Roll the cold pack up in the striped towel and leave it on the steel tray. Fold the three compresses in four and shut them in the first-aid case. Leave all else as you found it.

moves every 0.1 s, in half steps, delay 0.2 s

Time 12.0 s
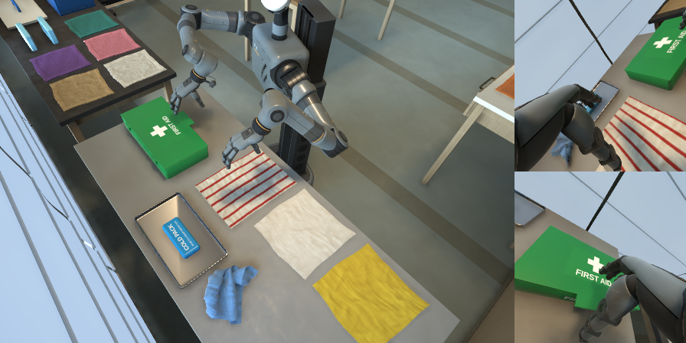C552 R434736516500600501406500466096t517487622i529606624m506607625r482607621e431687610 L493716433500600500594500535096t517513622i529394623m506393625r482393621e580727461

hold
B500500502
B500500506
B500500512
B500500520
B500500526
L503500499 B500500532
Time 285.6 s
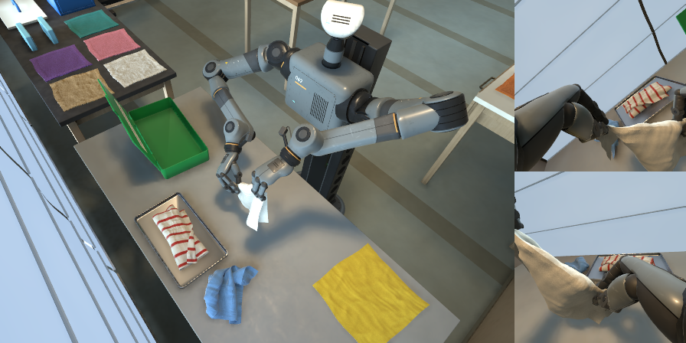C552 R488742417543571445421500439000t516539624i524550625m506549625r487548621e461710545 L506705388480597486579525557000t516463624i524451624m506453624r487452621e623636407

R475490515516498512500 L490520501503500495500e478498494
R475490515516498512500 L489518503503500495500e477498496
R475492515516500512500 L488518505503500495500e477500496
R478492515513498513500 L488520505503500495500e477500496
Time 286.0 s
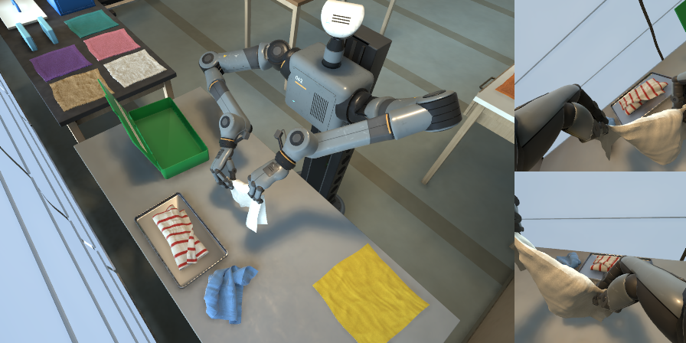C552 R483740420538580453422501438000t516539624i524550625m506549625r487548621e458701546 L504709388483598488579521557000t516463624i524451624m506453624r487452621e618635406

R478490515513498513500 L489520503505500496500e478500494
R476488514516498512500 L489518503505500496500e478500494
R476490514516498512500 L488520505503500495500e478502494
R476492514515498514500 L488520505503500495500e475504495
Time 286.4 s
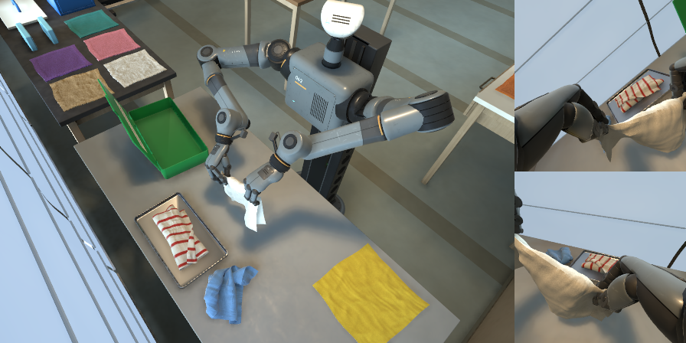C552 R477739423531588463423500437000t516539624i524550625m506549625r487548621e457694545 L502713389487599491580516558000t516463624i524451624m506453624r487452621e613635405

R479490513515498514500 L488520505505500496500e475504495
R479488513515498514500 L486520504505500496500e475504495
R477490512516500512500 L487522506503500495500e474506494
R478490510516500512500 L487522506503500495500e475508492
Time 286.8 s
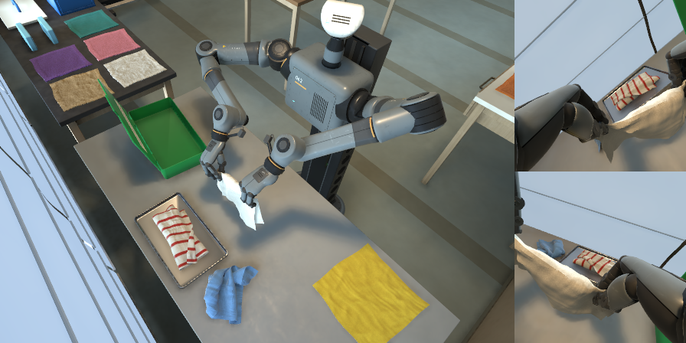C552 R472737427522594474424500436000t516539624i524550625m506549625r487548621e456689544 L499718390491599494581511558000t516463624i524451624m506453624r487452621e607636403

R480490511515498514500 L485520505503500495500e476510490
R481490509515498514500 L484522507503500495500e478518487
R481490509515498514500 L484522507505500496500e482526480
R481490509515498511500 L486520508e485532478
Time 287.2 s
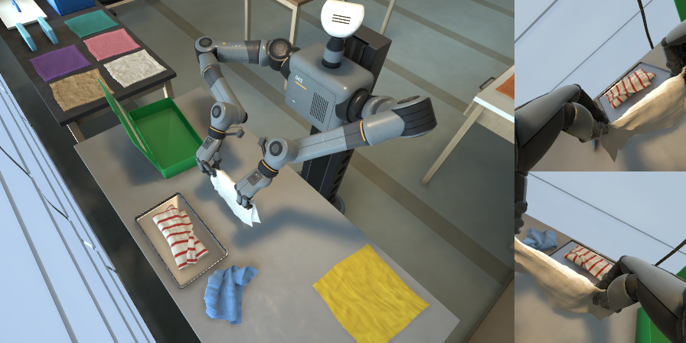C552 R466735430512598486424500435000t516539624i524550625m506549625r487548621e456684542 L495724392495600497581506558000t516463624i524451624m506453624r487452621e602639401

R483488509513498510500 L487518506502500497500e487534479
R487492506513498510500 L489516507502500497500e486534480
R488492505510500511500 L489514507502500497500e490530482
R490494506508500507500 L490512506e493528484
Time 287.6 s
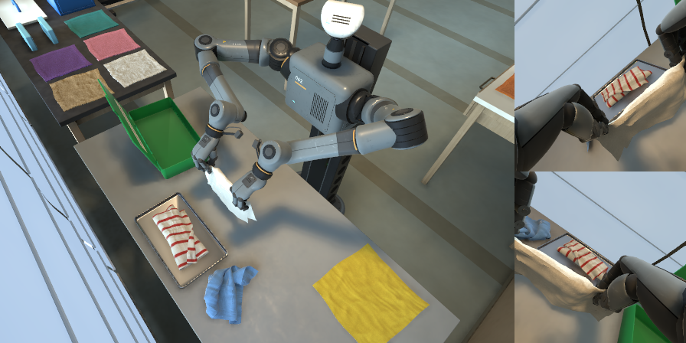C552 R463733432505600495425501434000t516539624i524550625m506549625r487548621e456681540 L493727394498600499581502558000t516463624i524451624m506453624r487452621e599646397

R493496505506500506500 L494508503501500498500e495524488
R495498501 L496504502e498516492
R497498501502500501500 L499504502e499510495
R499498502502498501500 Le499504497
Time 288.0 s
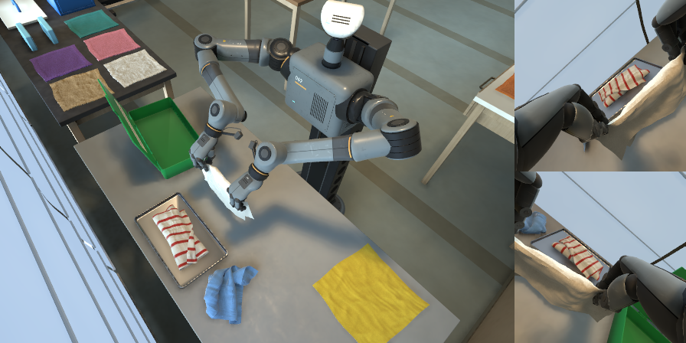C552 R461732433501600499425500434000t516539624i524550625m506549625r487548621e456680539 L491729394499600500581501558000t516463624i524451624m506453624r487452621e597651394

R500500500 L500500500
R500500500500500500500
L500500500501500498500
hold
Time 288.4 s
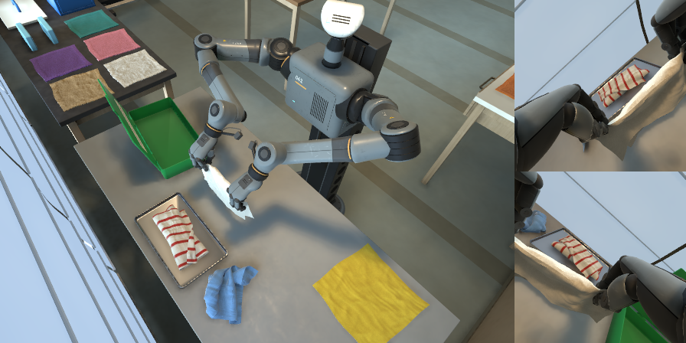C552 R460732433500600500425500434000t516539624i524550625m506549625r487548621e456680539 L491730394499600500581501559000t516463624i524451624m506453624r487452621e597651394

hold
hold
R502500497 L502500497
R505500491 L502500492
R507500483 L505500484e507492504
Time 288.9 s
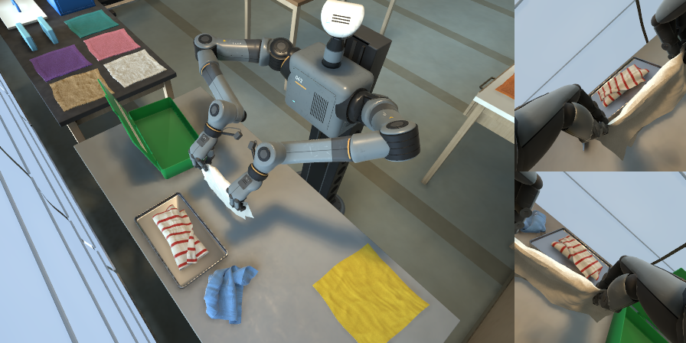C552 R461732433500600500425500434000t516539624i524550625m506549625r487548621e456680538 L491730394500600500581500559000t516463624i524451624m506453624r487452621e597651394

R509500477 L509500477e509488505
R511500469 L513500470e513488505
R515500462 L515500462e513488505
R521504457 L519504456e518494501
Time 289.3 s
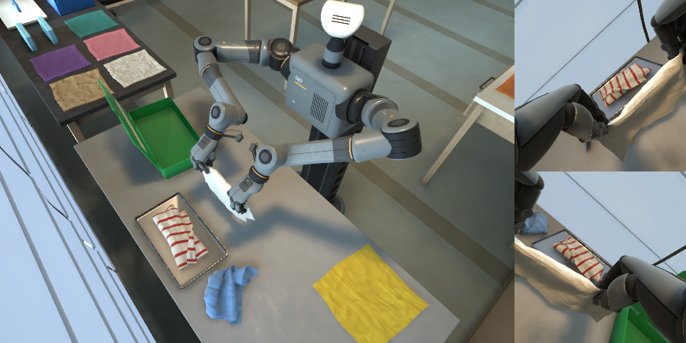C552 R462732429500600500425500434000t516539624i524550625m506549625r487548621e456681533 L493730391500600500581500558000t516463624i524451624m506453624r487452621e599649395

R524506451 L521506452e518494501
R524510451498500503500 L523510453499500502500e517494503
R523512458497500505500 L524512456498500503500
R523518465493500508500 L522516462497500505500
